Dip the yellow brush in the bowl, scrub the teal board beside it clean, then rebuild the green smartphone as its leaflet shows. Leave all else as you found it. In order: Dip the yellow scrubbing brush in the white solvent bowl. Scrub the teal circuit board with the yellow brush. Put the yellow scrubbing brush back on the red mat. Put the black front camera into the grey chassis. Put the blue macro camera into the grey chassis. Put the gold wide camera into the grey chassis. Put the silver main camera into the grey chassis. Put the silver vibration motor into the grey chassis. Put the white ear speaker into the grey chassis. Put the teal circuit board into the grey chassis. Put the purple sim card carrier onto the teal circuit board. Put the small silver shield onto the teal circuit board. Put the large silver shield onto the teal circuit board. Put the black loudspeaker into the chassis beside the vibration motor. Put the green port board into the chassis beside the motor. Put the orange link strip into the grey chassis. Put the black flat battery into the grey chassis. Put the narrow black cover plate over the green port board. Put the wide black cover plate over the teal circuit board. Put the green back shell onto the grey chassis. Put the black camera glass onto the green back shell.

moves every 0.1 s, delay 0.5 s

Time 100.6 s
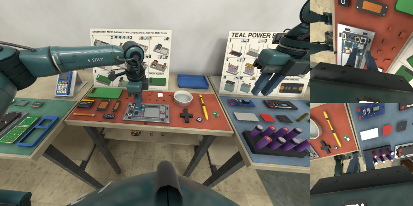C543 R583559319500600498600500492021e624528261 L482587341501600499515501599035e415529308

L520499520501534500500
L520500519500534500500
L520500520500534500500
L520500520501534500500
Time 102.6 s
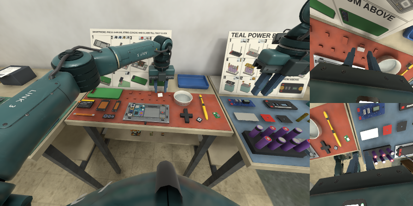C543 R583559319500600498600500492021e624528261 L506590364500600499600500503035e451534312

L501505500518499497500
L501507500510499498500
L500509500
L500508499
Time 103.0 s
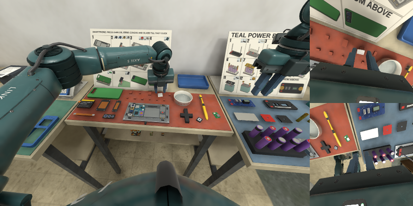C543 R583559319500600498600500492021e624528261 L506591364504594534600494504030e437531313

hold
hold
hold
L500500500500500500494
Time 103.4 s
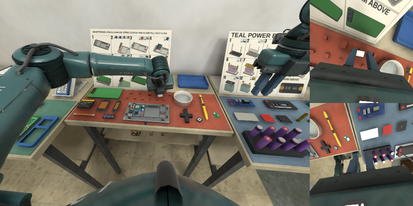C543 R583559319500600498600500492021e624528261 L506594364506587549599491504030e433531312

hold
hold
hold
L500500500500500500497
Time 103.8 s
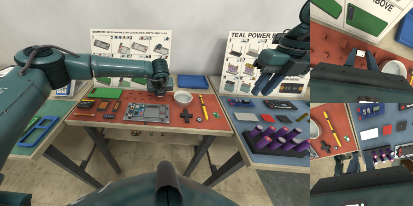C543 R583559319500600498600500492021e624528261 L506595364506587549599491504030e433532312

hold
hold
hold
L500490502
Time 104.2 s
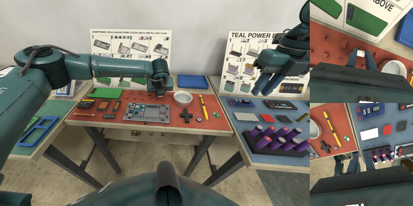C543 R583559319500600498600500492021e624528261 L506595364506587549599491504024e433532312

L500482503499498500500
L499484502496488497500
L498494500492477494500
L498499500490470493500
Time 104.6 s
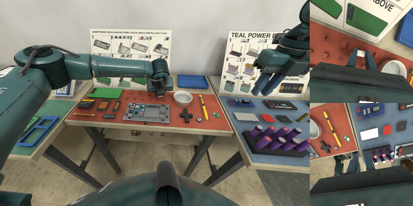C543 R583559319500600498600500492021e624528261 L506595364506587549599491504023e433532312

L498500500489469493500
L499500500489470493500
L499500501489470493500
L499500501490469493500
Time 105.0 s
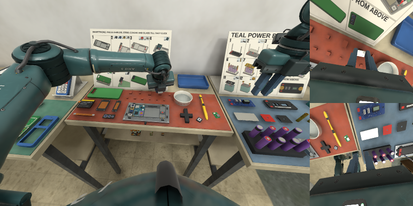C543 R583559319500600498600500492021e624528261 L505589365502590544597488521023e436530313

L500501500490469493500
L500501500490470493500
L500501500490470493500
L501501500490470493500
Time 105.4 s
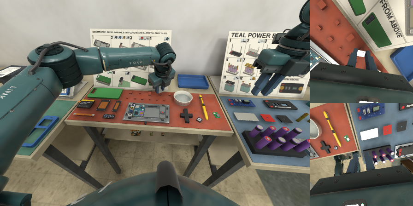C542 R585558325500600498600500493021e627527268 L506589369494596528576486564023e445531316

L501502500490471493500
L501507501493479495500
L500512502496488497500
L501513502
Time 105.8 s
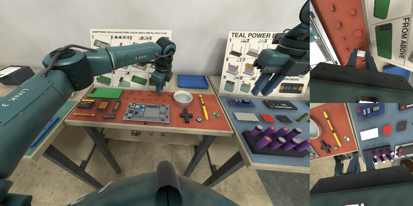C543 R583559319500600498600500492021e624528261 L505589365495599511541492591023e448534313

L500510501
hold
L499502500500500500507
hold
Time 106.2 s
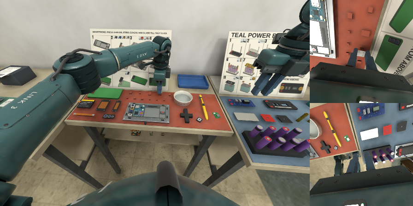C543 R583559319500600498600500492021e624528261 L505592365501600500510500599023e452537313

hold
hold
hold
hold
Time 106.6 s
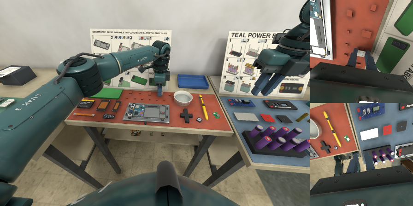C542 R585558325500600498600500493021e627527268 L507594370501600499508500600023e454538316

L500486500
L501476500500500500505
L504482500
L506499499
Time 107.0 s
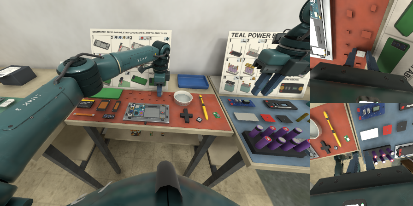C543 R583559319500600498600500492021e624528261 L505595366501600499509501600030e452538313

L505505500
L502503500
hold
hold
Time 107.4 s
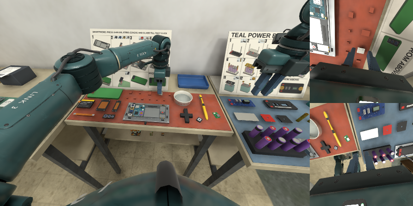C543 R583559319500600498600500492021e624528261 L506588366501600499509500600035e453535312

hold
hold
hold
L501505500500500500495
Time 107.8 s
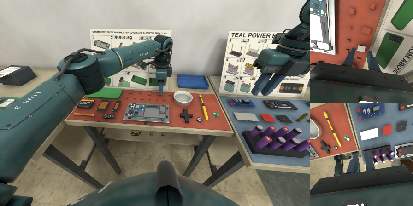C542 R585558325500600498600500493021e627527268 L508589370501600499508501600035e456535315

L502510500
L502512500
L501510500
L500506500
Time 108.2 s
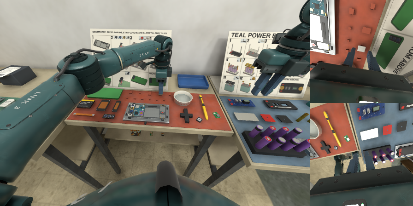C543 R583559319500600498600500492021e624528261 L507590366501600499509501600035e454536312

hold
hold
hold
L500500500500500500494
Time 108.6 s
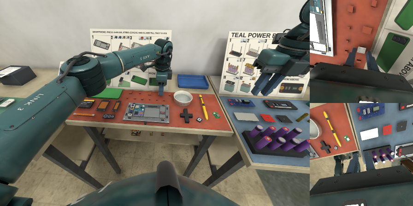C542 R585558325500600498600500493021e627527268 L509593370501600499507501600030e457538315

hold
hold
hold
L500500500500500500497
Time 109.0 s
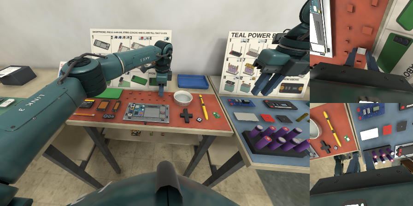C543 R583559319500600498600500492021e624528261 L507594366501600499509501600030e455538312

hold
hold
hold
L499487498
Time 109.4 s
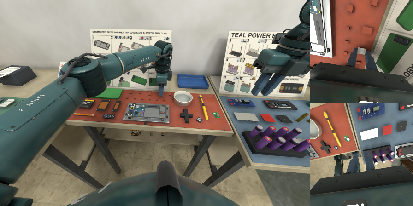C543 R583559319500600498600500492021e624528261 L507594366501600499509501600024e455538312

L496476494
L487478484
L478490471
L470497462
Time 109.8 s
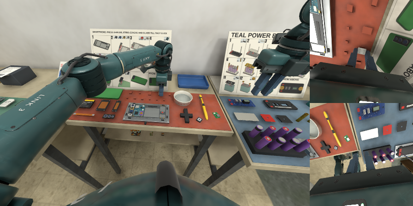C543 R583559319500600498600500492021e624528261 L507594366501600499509501600023e455538312

L467498457
L466500455
L465501454
L468501458
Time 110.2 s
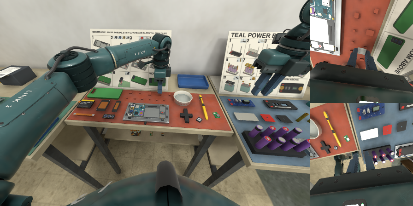C542 R585558325500600498600500493021e627527268 L504587363501600500508500600023e446534316

L473501464e465497487
L481506475
L489512486
L495512494
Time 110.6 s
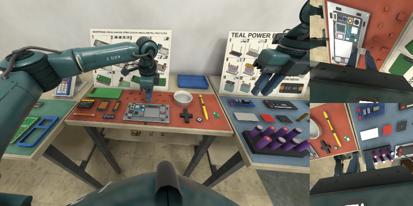C542 R585558325500600498600500493021e627527268 L490587345501600500508500600023e422534312

hold
L500501499
hold
hold
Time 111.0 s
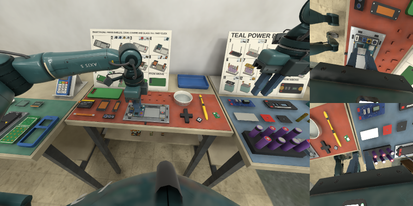C543 R583559319500600498600500492021e624528261 L480589330501600499509500600023e409534306

hold
hold
hold
hold
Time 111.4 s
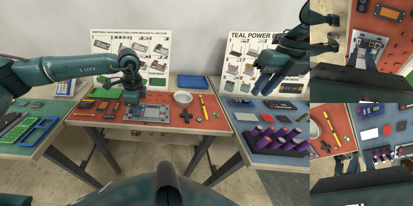C543 R583559319500600498600500492021e624528261 L480591329501600499509501600023e409535306

hold
hold
L500502501
L500504501
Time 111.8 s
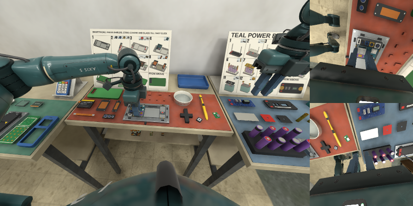C543 R583559319500600498600500492021e624528261 L480591329501600499509501600023e409535306

L500505501
L500504500
L500504500
L500504500
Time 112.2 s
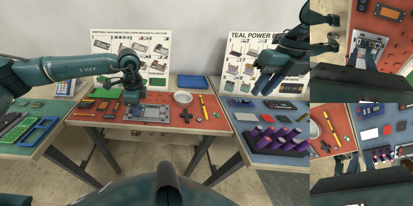C543 R583559319500600498600500492021e624528261 L480591329501600499509501600023e409535306

hold
hold
hold
L500501500
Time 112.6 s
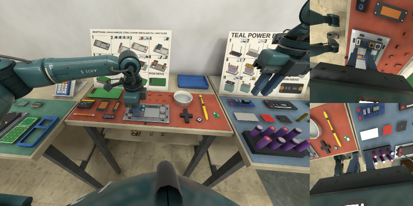C543 R583559319500600498600500492021e624528261 L480593330501600499509501600023e409536306

L500499500
hold
hold
hold
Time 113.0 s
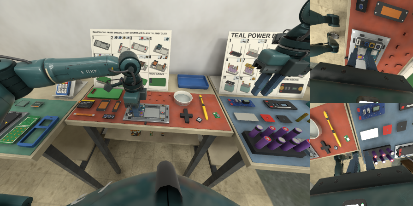C543 R583559319500600499600500492021e624528261 L480593330501600499509501600023e409536306

hold
hold
hold
hold
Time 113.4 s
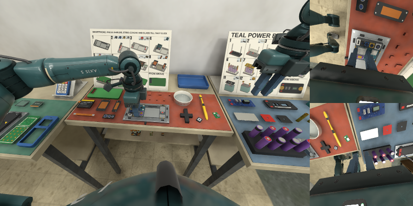C543 R583559319500600498600500492021e624528261 L480592329501600499509501600023e409536306

L500501500500500500508
hold
hold
hold
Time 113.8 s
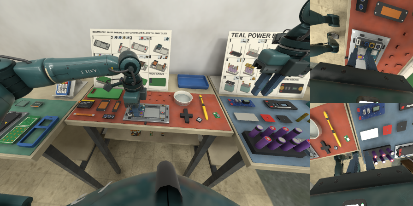C543 R583559319500600498600500492021e624528261 L480592330501600499509501600023e409536306

hold
hold
R492506501500513500513 L500488500
R484511502500527500500 L499477500
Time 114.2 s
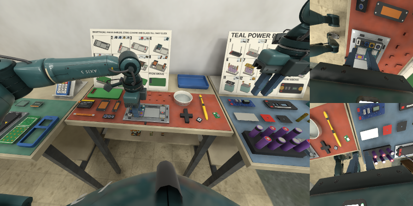C543 R583559319500600498600500492021e624528261 L480593330501600499509501600031e409536306

R480514502500534500500 L495471501500501500500
R480514502500535500500 L489474501500505500500
R480515501500535500500 L478481501500514500500
R479515502500536500500e494498509 L468488502500523500500
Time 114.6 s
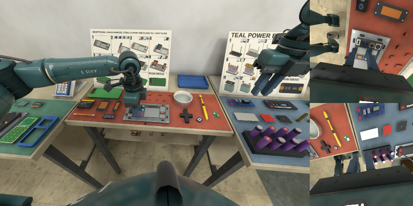C543 R582560320499600499599500485021e624528262 L480591329501600499509501600031e409535306

R479514502500536500500 L457490503500529500500
R479514502500536500500 L451489503500532500500
R480515501500535500500 L449489503500533501500
R479515502500535500500 L448489504500534501500
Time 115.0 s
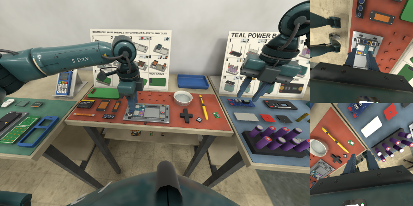C542 R576565326500600499581500442034e625529272 L477580333501600499517501599031e408531306

R479515502500536500500 L447489504500535501500
R479515502500536500500 L448489503499534500500e475499473
R480515502500536500500 L449489503499534500500e478499474
R480514502500536500500 L448489504500534501500e481501476
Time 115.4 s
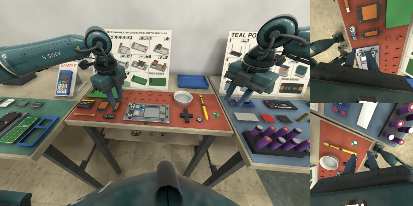C543 R565572321500600499541499409034e619529270 L456576331501600499558500581031e392532295

R480514502500535500500 L448490504500534501500e483501476
R480515502500535500500e489502512 L450490503500532500500
R482513501500536500500e489500511 L459491502500527500500
R485511501500534500500e491500509 L469493502500521501500
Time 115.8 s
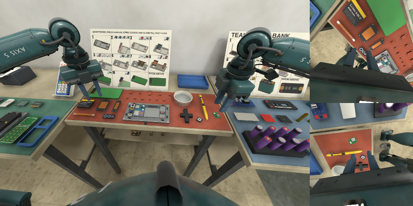C543 R556578322500600499491499400034e615530275 L435571333501600498590500545031e381532284

R489514501500522500500e493503507 L483496502500512501500
R492517501
R496512500
hold
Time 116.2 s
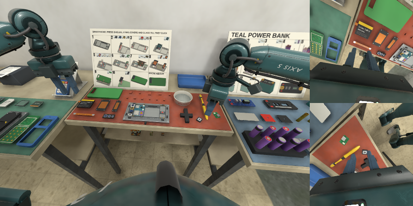C543 R548583322500600499443499418034e610530280 L415567334501600499600499502031e375532275

R500500500
hold
hold
hold
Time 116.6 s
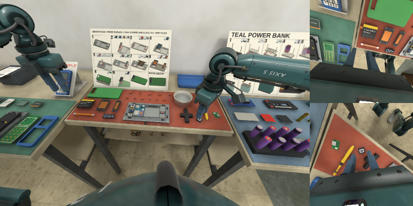C543 R545589323500600498428499430034e608532282 L410566335500600499600499491031e374532273

hold
hold
R500505500500500500495
R500509500
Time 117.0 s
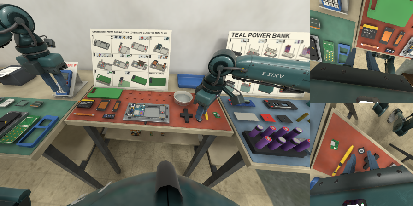C543 R545589323500600499428499430034e608532282 L410566335500600499600500491031e374532274

R500511499500499500500
R499510500501498500500
R499510500501498500500
R499509499
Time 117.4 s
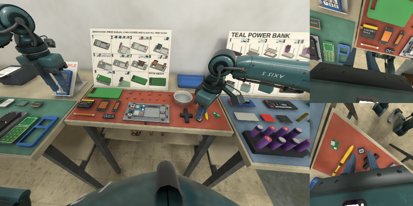C543 R545590323500600499428499430034e608532282 L410566335500600499600500491031e374532274

R500506499
R500502500500500500494
hold
hold
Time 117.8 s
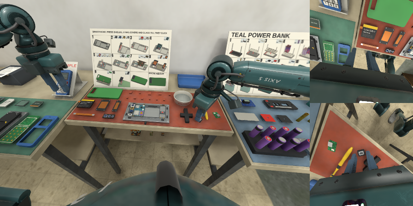C543 R544594323500600499430499429029e608534283 L410566335500600499600500491031e374532274

hold
R500500500500500500497
hold
hold
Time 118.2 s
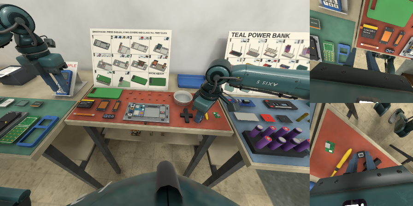C542 R546595327500600499431499427023e611534289 L412566337500600499600500493031e377532275

hold
R500487500
R498475500500498500500
R494475501500491500500
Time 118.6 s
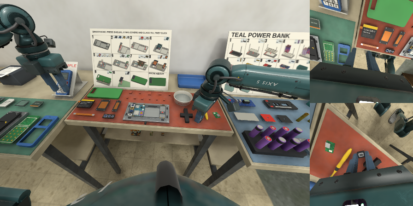C543 R544596322500600499430499429022e608535283 L410566335500600499600500491031e374532274

R489485500500482500500
R484493501500473500500
R481498501500467500500
R479500501500464500500
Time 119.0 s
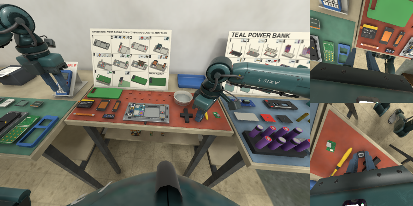C542 R546590327500600499432499427022e611532288 L412566337500600499600500493031e377532275

R479501500500463500500
R479500501500464500500e484498511
R479500501500464500500
R478500501500464500500
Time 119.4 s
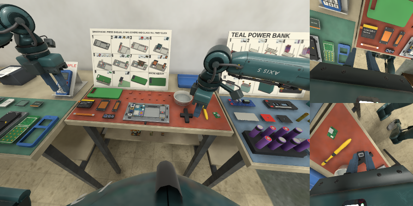C542 R540586327500600499461499408022e607531292 L412566337500600499600500493031e377532275

R479500501500464501500
R479500501500464501500
R478500500500464500500
R478500500500463500500
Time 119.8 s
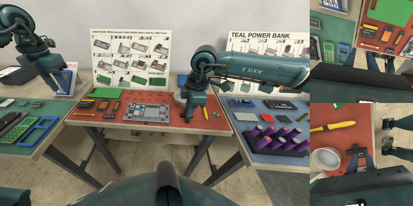C542 R531586328500600499513499401022e600531297 L412566337500600499600500493031e377532275

R478500501500463500500
R479500501500463501500
R479500501501464500500
R482501501501464500500
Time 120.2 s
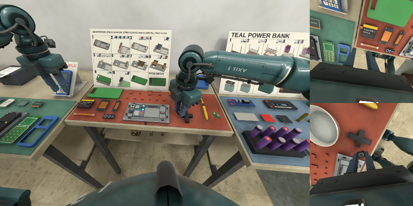C542 R523586328500600499561499421022e593532301 L412566337500600499600500493031e377532275

R485502501500466500500
R489507501500478500500
R491512500
R495510500
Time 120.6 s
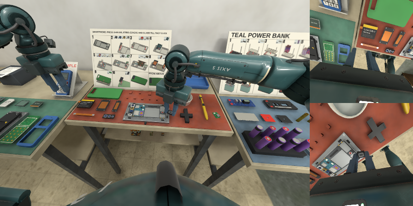C543 R512587324500600499591500460022e583533298 L410566335500600499600500491031e374532274

hold
hold
hold
hold
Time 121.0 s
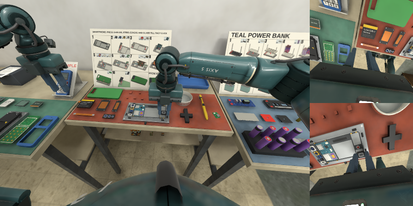C543 R506589324500600499600500492022e578535300 L410566335500600499600500491031e374532274

hold
hold
R500502500
R500504500500499500500
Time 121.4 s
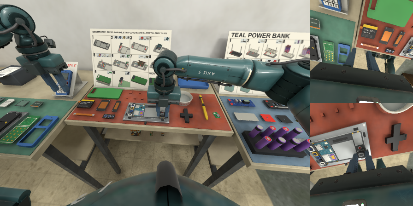C542 R508590328500600499600500493022e580535306 L412566337500600499600500493031e377532275

R500505499
R500504499
R500503500
hold
